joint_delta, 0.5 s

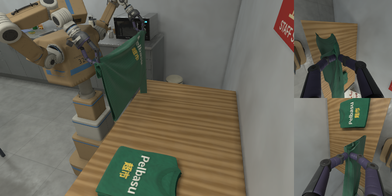R joints 164 45 -114 118 -80 23 -20, 396 -306 517, 62 1 -79, -79 -1 -62, 1, tips 0 6 143, 0 24 144. L joints 163 45 -111 118 -82 23 -20, 396 303 517, 61 0 -79, 79 0 61, 1, tips 0 -6 143, 0 -24 145. Torso joints 564. Base. Camera 897 -992 845, -30 77 -56, 94 33 -4

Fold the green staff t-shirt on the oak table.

R501500500500500500500499t500521484i500465483 L501500500501500500500499t500479484i500537481
